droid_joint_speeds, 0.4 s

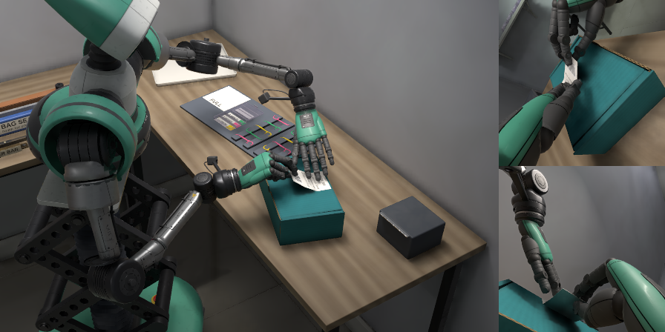R joints 15 27 -55 119 -74 -48 88, 487 6 125, 87 19 -45, 44 7 89, 0, tips 15 40 124, 24 51 125, 7 52 125, -10 43 56, -22 42 51. L joints 61 45 -54 95 85 -66 -52, 542 125 77, 20 3 -98, -9 100 1, 29, tips 56 -104 74, 27 -144 96, 4 -153 102, -17 -145 97, -40 -123 85. Torso joints 223. Base. Camera 401 -1275 1120, -1 80 -61, 100 2 0

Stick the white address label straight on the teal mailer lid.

[0.00, 0.00, 0.00, 0.00, 0.00, 0.00, 0.00, 1.00, 0.000, 0.000, 0.000, 0.000, 0.000, 0.000, 0.000, 0.000, 0.000, 0.000, 0.000, 0.000, 0.000, 0.000, 0.000, -0.06, -0.02, -0.02, -0.04, -0.04, 0.07, -0.02, 0.70, 0.000, 0.000, 0.000, 0.000, 0.000, -0.002, 0.000, 0.000, 0.000, 0.000, 0.000, 0.000, 0.000, 0.000, 0.000, 0.000, 0.000, 0.000, 0.000]
